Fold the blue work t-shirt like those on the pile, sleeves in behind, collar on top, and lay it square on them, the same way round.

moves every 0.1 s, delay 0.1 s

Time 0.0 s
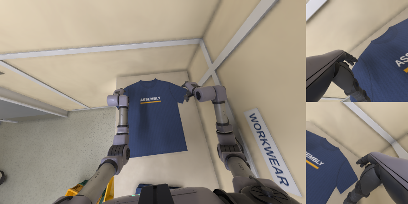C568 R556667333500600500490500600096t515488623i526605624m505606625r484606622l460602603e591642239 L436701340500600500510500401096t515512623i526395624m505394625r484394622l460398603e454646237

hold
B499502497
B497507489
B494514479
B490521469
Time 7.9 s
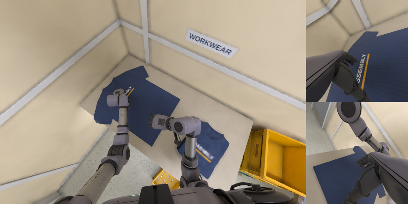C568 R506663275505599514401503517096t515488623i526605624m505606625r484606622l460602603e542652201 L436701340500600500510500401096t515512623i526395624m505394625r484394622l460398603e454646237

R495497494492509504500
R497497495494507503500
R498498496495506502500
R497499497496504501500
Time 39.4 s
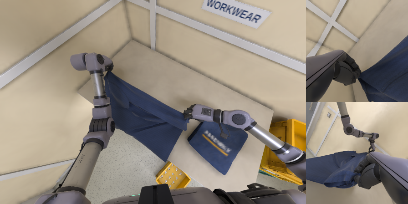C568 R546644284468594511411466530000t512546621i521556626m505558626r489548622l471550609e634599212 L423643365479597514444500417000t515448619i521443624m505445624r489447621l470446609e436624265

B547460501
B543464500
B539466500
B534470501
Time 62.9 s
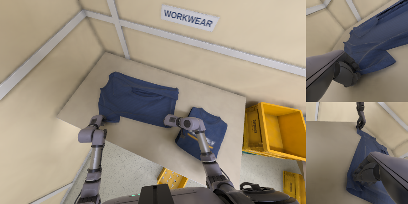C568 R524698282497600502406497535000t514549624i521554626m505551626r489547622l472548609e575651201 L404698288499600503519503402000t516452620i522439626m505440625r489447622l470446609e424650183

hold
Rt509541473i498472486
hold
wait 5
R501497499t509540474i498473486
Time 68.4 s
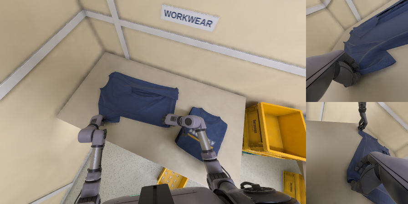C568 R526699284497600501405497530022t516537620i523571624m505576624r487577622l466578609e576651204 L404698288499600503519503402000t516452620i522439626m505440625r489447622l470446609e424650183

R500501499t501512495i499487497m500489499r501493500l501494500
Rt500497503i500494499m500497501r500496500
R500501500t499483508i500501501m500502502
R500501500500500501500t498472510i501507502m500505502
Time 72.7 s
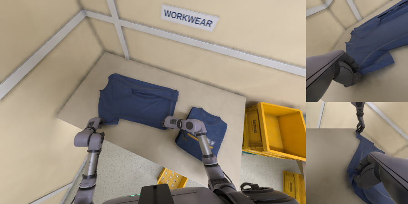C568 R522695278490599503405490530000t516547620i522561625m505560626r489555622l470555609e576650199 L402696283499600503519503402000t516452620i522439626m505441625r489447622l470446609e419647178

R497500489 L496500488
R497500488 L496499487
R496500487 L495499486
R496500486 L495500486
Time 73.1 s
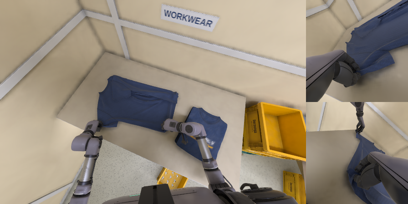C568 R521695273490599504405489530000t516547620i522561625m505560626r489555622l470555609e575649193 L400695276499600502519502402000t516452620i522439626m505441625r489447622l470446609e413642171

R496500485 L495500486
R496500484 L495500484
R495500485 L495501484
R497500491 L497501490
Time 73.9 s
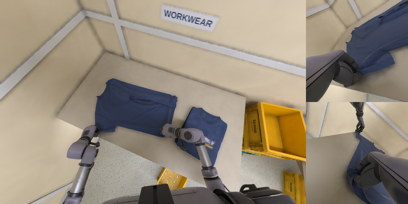C568 R519695266490599503405489530000t516547620i522561625m505560626r489555622l470555609e573648186 L398695269499600502519503402000t516452620i522439626m505441625r489447622l470446609e407636164

hold
hold
R500498500499500500500 L500492501500501500500
R500495501498500500500 L501485503499503500500
R500494502498500501500 L501482506499503500500
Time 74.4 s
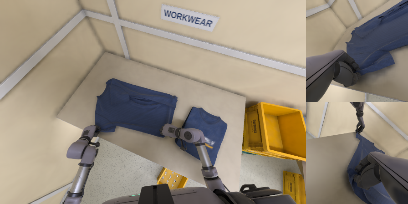C568 R519695266490599503405490530000t516547620i522561625m505560626r489555622l470555609e573648186 L398694269499600503518503402000t516452620i522439626m505441625r489447622l470446609e406635164

R501494502 L502482508499503500500
R502495502498500500500 L503482508499503500500
R501495503 L503483509499503499500
R501495503498500501500 L503484511499503499500
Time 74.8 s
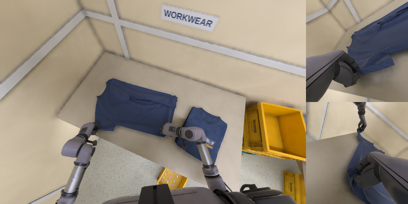C568 R519692266489599500405490530000t516547620i522561625m505560626r489555622l470555609e574648188 L399686272499600501514501401000t516452620i522439626m505441625r489447622l470446609e401633166

R501495503 L503484511499503500500
R502495504498500501500 L505484512499504500500
R502495504 L505483515499506500500
R502495505498500500500 L506483519499506500500
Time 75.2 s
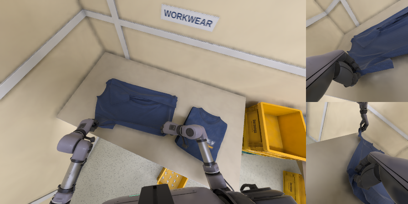C568 R519690268488599498405489530000t516547620i522561625m505560626r489555622l470555609e576649191 L400679277500600500509500400000t516452620i522439626m505441625r489447622l470446609e398634172

R502495506497500500500 L506483520499506500500
R502496506497500501500 L507485521499505500500
R502496506498500501500 L507486523499505500500
R503497506498500501500 L508488523498506500500
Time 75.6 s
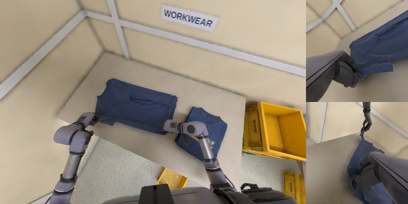C568 R520688270487599494405489531000t516547620i522561625m505560626r489555622l470555609e578649196 L403671287499600498499498400000t516452620i522439626m505441625r489447622l470446609e401641186

R503497507498500501500 L508490523498506500500
R502498507498500501500 L507492523499506500500
R502498506497500500500 L508494523499507500500
R502498507497500500500 L507495523498508500500
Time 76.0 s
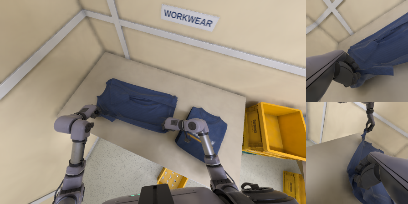C568 R521687273486599491406489531000t516547620i522561625m505560626r489555622l470555609e579650200 L407667297499600496490496401000t516452620i522439626m505441625r489447622l470446609e408646201

R503499507497500501500t505532480 L508495524498508500500
R503499507497500501500 L508495524498507500500
R503499507497500501500 L508496524498507501500
R503499507498500501500i498474488m500486493r500498499 L508497524499507501500
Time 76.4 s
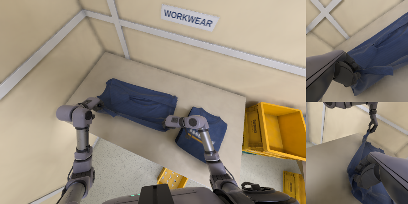C568 R522686276485598487406490531000t516547621i522561626m505560626r489555622l470555609e579650204 L410665306499600493479493402000t516452620i522439626m505441625r489447622l470446609e414648213

R502499507498500501500 L508499524499507500500
R502501507497500501500 L508501524498507501500
R502501508497500501500r500499500 L508503526498508501500
R504501508497500501500 L509505526498508501500
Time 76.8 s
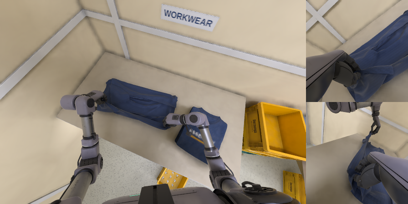C568 R523686279483597482406490532000t516547621i522561626m505560626r489554622l470555609e580651209 L414665318497600491468490406000t516452620i522439626m505441625r489447622l470446609e423647231

R503502507497500501500 L509508525497507501500
R503503508498500500500 L509511525497507501500
R503503508498500500500 L508511525498507502500
R502503507497500501500 L507512523498508502500
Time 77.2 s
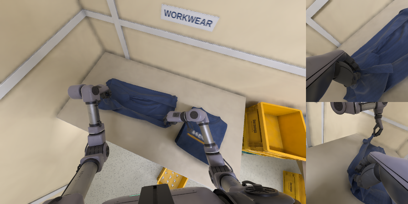C568 R525687282482596479406490532000t516547621i522561626m505560626r489554622l470555609e580651214 L418669329494599487457486411000t516452620i522439626m505441625r489447622l470446609e430642243

R502503506497500501500 L508512521498508501500
R502503506498500501500 L506512519498506501500
R502503506498500501500 L506512517498505502500
R502503505498500500500 L505513516499504502500
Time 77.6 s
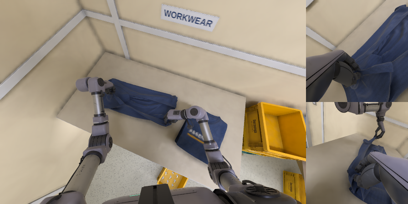C568 R526688285481595475406490532000t516547621i522561626m505560626r489554622l470555609e579651217 L420674338491598484449481416000t516452620i522439626m505441625r489447622l470446609e433637253

R502503505498500500500 L506514516499504501500
R502504505497500501500 L505514515499505501500
R502504505 L505514515499505502500
R502504505498500501500 L504515513498504502500
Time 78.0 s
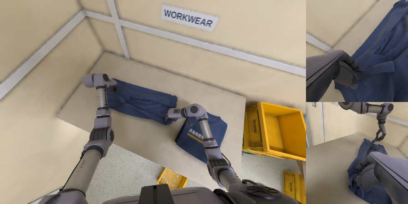C568 R526690287480594472406490533000t516547621i522561626m505560626r489554622l470555609e579651220 L422680344488598483444479420000t516452620i522439626m505441625r489447622l470446609e435633258

R501504504498500500500 L504516512498504501500
R501504504498500500500 L503517511499505501500
R501504503498500501500 L503516509499505502500
R501502502 L502510505
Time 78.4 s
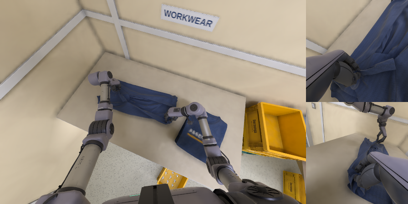C568 R527692289479593468406490533000t516547621i522561626m505560626r489554622l470555609e578651223 L424688350484597480438475425000t516452620i522439626m505441625r489447622l470446609e437624268

hold
hold
hold
hold
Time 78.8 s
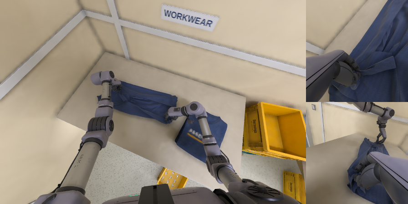C568 R527692289479592468406490533000t516547621i522561626m505560626r489554622l470555609e578651223 L424689351483597480438474426000t516452620i522439626m505441625r489447622l470446609e437623268

hold
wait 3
R501500501497500501500 L500503500501500499500
R501500502494500501500 L500507500
R501500502493500502500 L500507500501500499500
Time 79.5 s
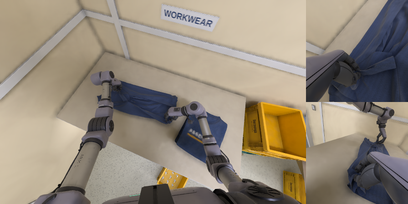C568 R527692289478592466406490533000t516547621i522561626m505560626r489554622l470555609e578651224 L425690351484597481438475426000t516452620i522439626m505441625r489447622l470446609e437623268

R501500501494500502500i498474489 L500504501502500498500
R502499501496500501500t503523487i498479492m500489495r500500499l500501500 L500503500502500498500t503478488i498521491m500510496r500499500l500499500
R502500500t500504498i499490497m500495498r500503500l499504500 Lt501497499i499511497m500504499r500496500l499496500
R502500500499500500500t499488503i500499499m500500499r499507500l499506500 L500500501501500499500t499513503i500501499m500499500r499493500l498493500
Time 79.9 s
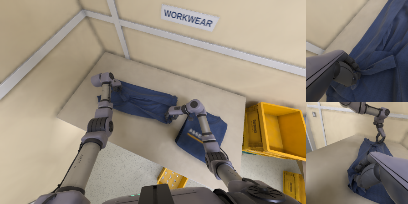C568 R528692289476588458407491534000t516546621i522561626m505560626r489554622l470555609e578650227 L425692351486598483437478425000t516452621i522439626m505441625r489446622l470445609e436624267

R503500500i500498500m500499500r500504500l499504500 L500500501502500499500t499513504i500503499m500501500r500496500l499496500
R503499500t499485503i500502500m500503500r499505500l499505500 L501501501t499516503i500498499m500496500r500495500l499495500
R503499499499500500500t499493501i500502500m500502500r500502500l500502500 L502501501501500499500t500508501i500498500m500498500r500498500l500498500
R504500499t500494501i500505500m500505500r500505500l499505500 L502500503501500498500t500505500i500495500m500495500r500495500l499495500
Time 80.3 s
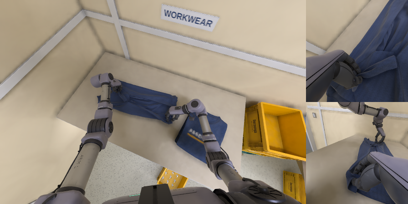C568 R529691289476587458407491534010t515534624i522560626m505560625r488560622l469561609e578650228 L425693351487598485437480425010t515466624i522441625m505441625r488441622l469439609e436625267

R504500499t500499500i500502500m500501500r500502500l500502500 L502500503t500500499i500498500m500498500r500498500l500498500
R504500499t500497500i500504500m500504500r500504500l499504500 L502500503501500499500t500503500i500496500m500496500r500495500l499496500
R504500499499500500500t500499500i500501500m500501500r500501500l500501500 L503500503502500499500t500501500i500498500m500498500r500498500l500498500
R504500499t500496500i500504500m500504500r500504500l499504500 L503500503502500499500t500505500i500495500m500495500r500495500l499495500
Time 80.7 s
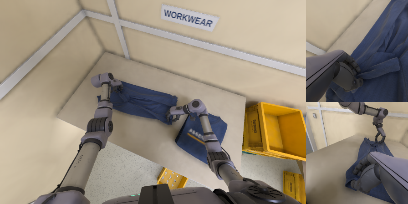C568 R530691289476587457407491534019t515530624i522564625m505564625r488564622l468565609e580650227 L426693352489598487436483425019t515470624i522436625m505436625r488436622l468435609e436624267

R504499499t500499500i500501500m500501500r500501500l500501500 L503501503t500502500i500498500m500498500r500498500l500498500
R504499499499500501500t500496500i500504500m500504500r500504500l499504500 L503500504501500499500t500505500i500496500m500496500r500495500l499496500
R504499500t500499500i500501500m500501500r500501500l500501500 L503500505502500499500t500502500i500498500m500498500r500498500l500498500
R504499500t500496500i500504500m500504500r500504500l499504500 L504500505502500498500t500505500i500495500m500495500r500495500l499495500
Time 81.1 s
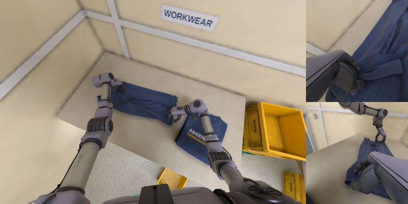C568 R532691288475586456407491535025t515527624i522567625m505567625r487567622l468568609e581649227 L427693354490599489436485424027t515474624i522432625m505432625r487432622l467431610e436623268

R504499500t500499500i500501500m500501500r500501500l500501500 L505500506503500497500t500502500i500498500m500498500r500499500l500498500
R504499500t500496500i500504500m500504500r500504500l499504500 L506499508504500497500t500504500i500496500m500496500r500496500l499496500
R504498501t500499500i500501500m500501500r500501500l500501500 L507499510504500497500t500502500i500498500m500498500r500498500l500498500
R504497501t500496500i500504500m500504500r500504500l499504500 L508500510503500497500t500505500i500495500m500495500r500495500l499496500
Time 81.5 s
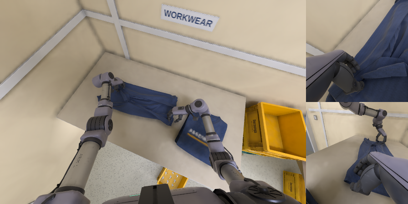C568 R534690288475586456407491535033t515523624i523571625m505571625r487571622l467572609e583649227 L430693358495600494436492424036t515479624i523427625m505427625r487427622l466426610e436621270

R504496501t500499500i500501500m500501500r500501500l500501500 L508500510503500497500t500502500i500498500m500498500r500499500l500499500
R504496500t500496500i500504500m500504500r500504500l499504500 L507499507504500497500t500504500i500496500m500496500r500496500l499496500
R503496500t500499500i500501500m500501500r500501500l500501500 L505499505504500497500t500502500i500499500m500499500r500498500l500498500
R502494499503500499500t500496500i500504500m500504500r500504500l499503500 L504497502503499498500t500503500i500497500m500497500r500497500l499497500
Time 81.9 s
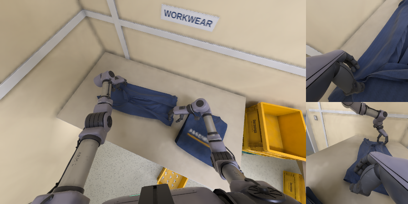C568 R536689289475586456407491535039t515520624i523574625m505574625r487574622l466575610e585648228 L433692361499600499436499424044t515483624i523423625m505423625r487423622l466423610e436619272

R501490499506500498500t500499500i500501500m500501500r500501500l500501500 L502492501502498498500m500499500
R501487498507500497500t500496500i500504500m500503500r500503500l499504500 L503487499502498498500t500502500m500498500r500498500l500498500
R500484498507500498500t500499500i500501500m500501500r500501500l500501500 L502482499502498499500i500499500
R500483499508500498500t500496500i500504500m500504500r500504500l499503500 L502479499502498499500t500502500i500498500m500498500r500498500l500498500
